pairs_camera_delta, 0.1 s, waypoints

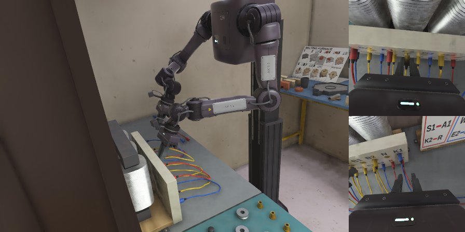R -86 52 1163, -37 90 22, -29 -33 90, 23. L -58 177 985, -34 93 16, -42 -30 86, 13. Base. Camera 1485, -12 -92 -38

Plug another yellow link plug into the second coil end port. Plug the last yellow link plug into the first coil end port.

R: position x=-1 y=+1 z=+0 rotation rx=+0.0 ry=+0.0 rz=-0.1 | L: position x=-16 y=+1 z=-7 rotation rx=-0.4 ry=-0.4 rz=+0.0 grip=-13 | base forward=+0 left=+0 turn_left=+0.0
